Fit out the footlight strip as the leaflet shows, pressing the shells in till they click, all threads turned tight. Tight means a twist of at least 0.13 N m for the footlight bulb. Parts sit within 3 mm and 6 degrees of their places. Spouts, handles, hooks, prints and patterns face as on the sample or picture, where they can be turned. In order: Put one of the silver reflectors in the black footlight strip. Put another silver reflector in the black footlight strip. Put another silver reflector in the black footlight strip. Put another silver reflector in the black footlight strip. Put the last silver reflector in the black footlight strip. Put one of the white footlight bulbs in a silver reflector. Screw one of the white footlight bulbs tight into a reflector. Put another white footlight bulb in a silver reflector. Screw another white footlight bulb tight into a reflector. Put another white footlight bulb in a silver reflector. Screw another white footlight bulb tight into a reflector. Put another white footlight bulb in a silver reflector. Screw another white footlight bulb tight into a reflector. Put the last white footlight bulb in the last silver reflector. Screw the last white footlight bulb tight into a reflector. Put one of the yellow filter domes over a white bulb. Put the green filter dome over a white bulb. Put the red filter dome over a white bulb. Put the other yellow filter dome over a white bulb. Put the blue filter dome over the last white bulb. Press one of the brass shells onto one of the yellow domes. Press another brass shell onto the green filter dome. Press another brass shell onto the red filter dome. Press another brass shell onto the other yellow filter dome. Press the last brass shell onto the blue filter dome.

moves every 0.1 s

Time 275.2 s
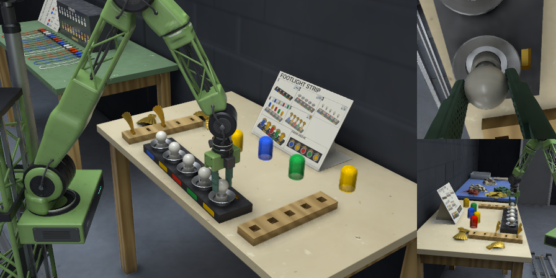C527 R511729599500600500581500558043e450568603

R500500500500533500500
R500500500500539500500
R500500500500540500500
R500500500500540500500
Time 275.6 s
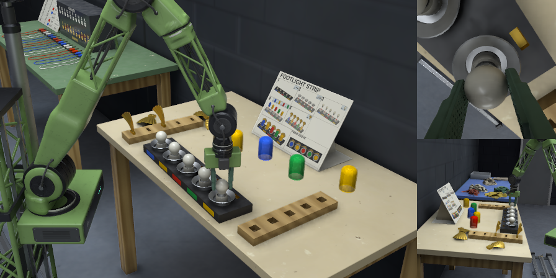C527 R511729599500600500600500503043e450568603

R500500500500540500500
R500500500500541500500
R500500500500541500500
R500500500500540500500
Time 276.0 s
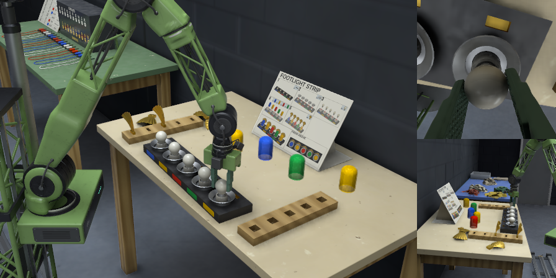C527 R510729599500600500583500444043e450568603

R501500500500540499500
R501500500500540499500
R501500500500540500500
R501500500500541500500
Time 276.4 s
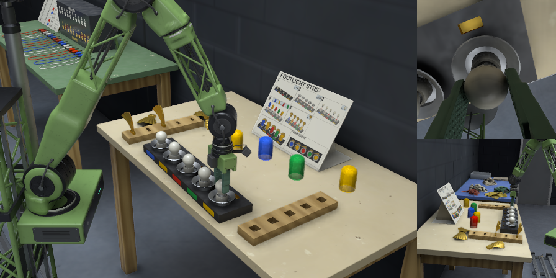C527 R510729599500600500543500410043e450568603

R501500500500541500500
R501500500500540499500
R501500500500540499500
R501500500500540500500
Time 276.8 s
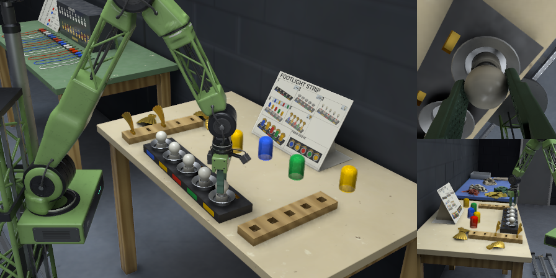C527 R510730599500600500482500402043e450568603

R501500499500540500500
R501500499500540499500
R501500499500541500500
R501500499500541500500
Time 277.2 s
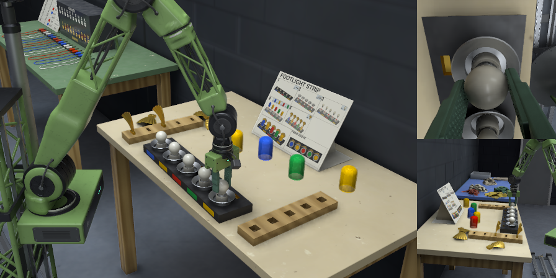C527 R510730599500600500423500436043e450568603

R501500499500540499500
R501500499500540499500
R501500499500540500500
R500500499500540500500
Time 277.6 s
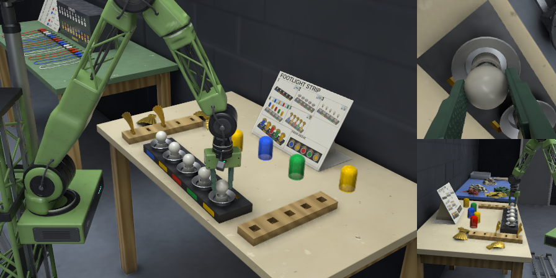C527 R511730599500600500400500491043e450568603

R500500499500540500500
R500500499500541500500
R500500499500541500500
R500500499499540500500
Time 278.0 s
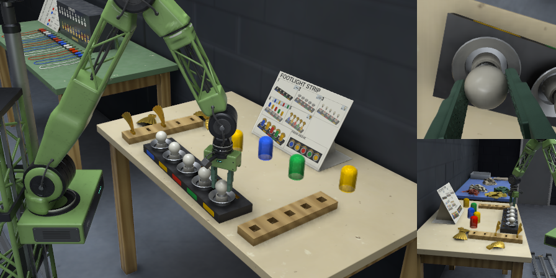C527 R511730599500600501410500544043e450568603

R500500499499540500500
R500500499500540500500
R500500499500540500500
R500500499500540500500
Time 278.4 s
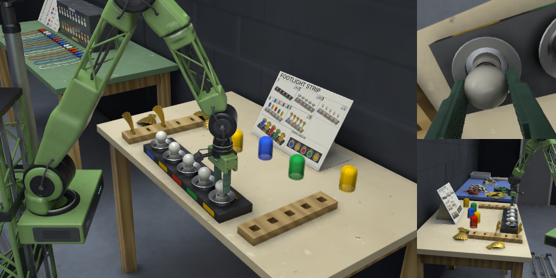C527 R511730599500600500459500591043e450568603

R499500499500538500500
R499500499500524500500
hold
hold
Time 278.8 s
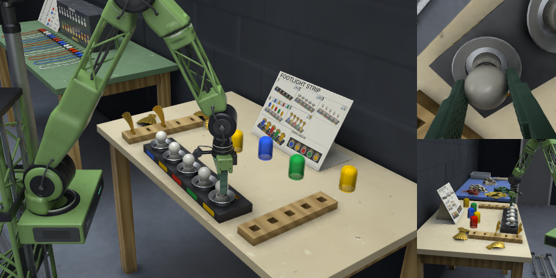C527 R511730599500600500487500599043e450568603

hold
R499500499500499500512
hold
hold
hold
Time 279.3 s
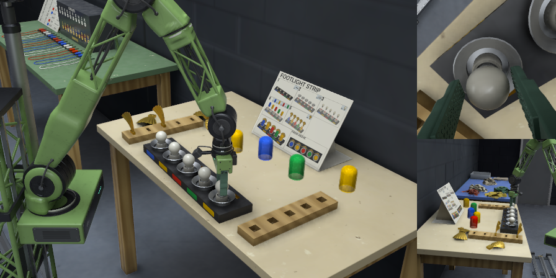C527 R511730598500600500487500599055e450568603

R500500500500491500500
R500500500499475500500
R500500500499464500500
R500500501500460500500
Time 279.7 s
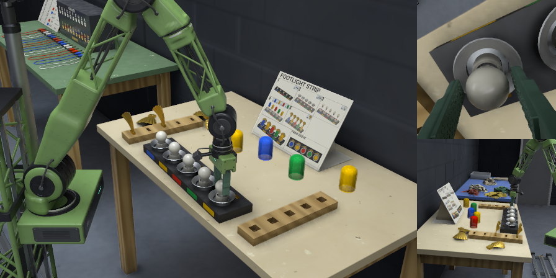C527 R511730599500600500456501590055e450568603

R500500500500460500500
R500500500500461500500
R500500500500461500500
R500500500500460500500
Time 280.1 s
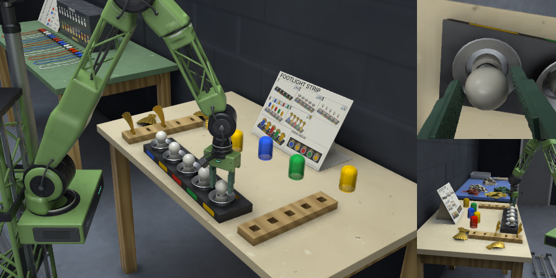C527 R511730599501600500412501548055e450568603

R500500500500460500500
R500500500500461500500
R500500500500461500500
R500500500500460500500
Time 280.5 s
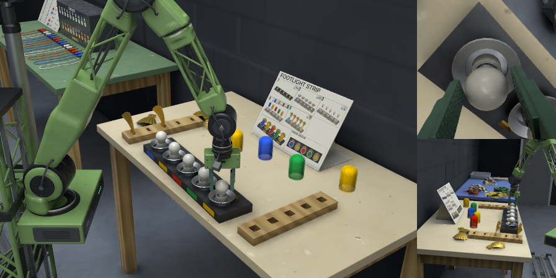C527 R511730599501600500401501490055e450568603

R500500500500460500500
R500500500500460500500
R500500500499460500500
R500500500499461500500
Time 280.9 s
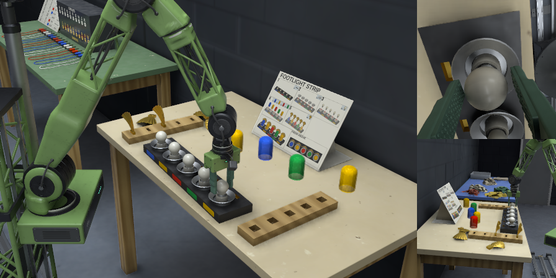C527 R511730599500600500425500434055e450568603

R500500500500461500500
R500500500500460500500
R500500500500460500500
R500500500500461500500
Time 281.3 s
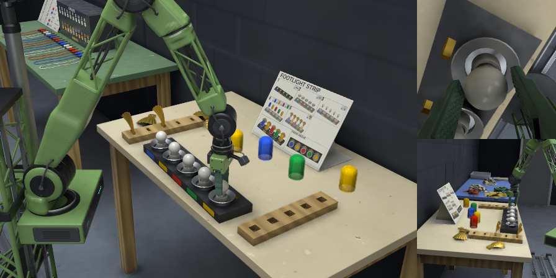C527 R511730599501600500475500403055e450568603

R500500500500461500500
R500500500500460500500
R500500500500460500500
R500500500500461500500
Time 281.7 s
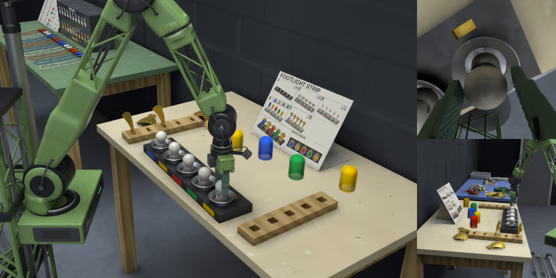C527 R511730599500600500535500406055e450568603

R500500500499461500500
R500500500499460500500
R500500500500460500500
R500500500500461500500
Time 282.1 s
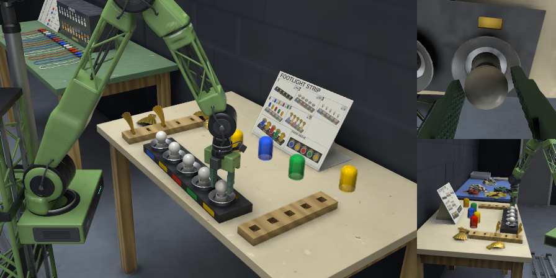C527 R511730599500600500577500437055e450568603

R500500500500461500500
R500500500500460500500
R500500500500460500500
R500500500500460500500
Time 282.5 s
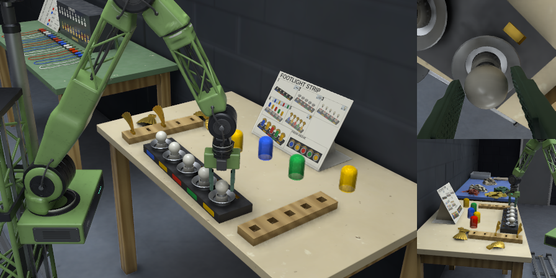C527 R511730599500600500600500492055e450568603

R500500500500461500500
R500500500500461500500
R500500500500469500500
R500500500500485500500
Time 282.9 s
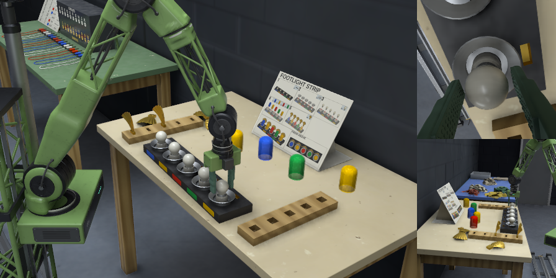C527 R511730599500600500585500552055e450568603

hold
hold
R500500500500501500486
hold
